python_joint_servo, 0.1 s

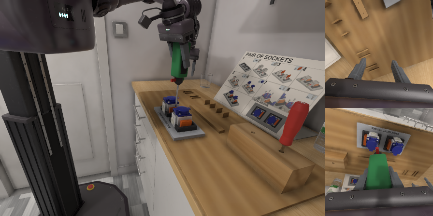R joints 114 17 -102 106 -64 6 135, 464 56 243, 23 25 -94, -73 68 0, 42. L joints 124 57 -135 104 -74 9 -140, 464 355 151, 0 9 -100, -100 2 0, 60. Torso joints 838. Base. Camera 512 -476 317, -17 90 -41, 98 21 5
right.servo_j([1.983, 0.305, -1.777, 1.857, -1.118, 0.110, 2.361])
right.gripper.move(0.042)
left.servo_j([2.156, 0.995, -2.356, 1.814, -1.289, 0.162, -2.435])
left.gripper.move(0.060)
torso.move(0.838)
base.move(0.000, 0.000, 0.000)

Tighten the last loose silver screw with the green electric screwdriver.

right.servo_j([1.985, 0.307, -1.774, 1.858, -1.121, 0.112, 2.362])
right.gripper.move(0.032)
left.servo_j([2.155, 0.995, -2.356, 1.814, -1.288, 0.161, -2.434])
